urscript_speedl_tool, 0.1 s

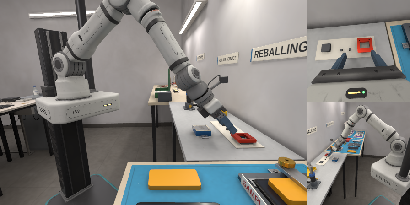R 258 202 503, 64 77 -3, -3 -1 -100, 76. Camera 1056, -1 21 98, 100 3 0

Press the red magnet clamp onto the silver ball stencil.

speedl(in_tool([0.084, 0.057, 0.078, 0.00, 0.00, 0.00]), a=5)
rq_move(78)
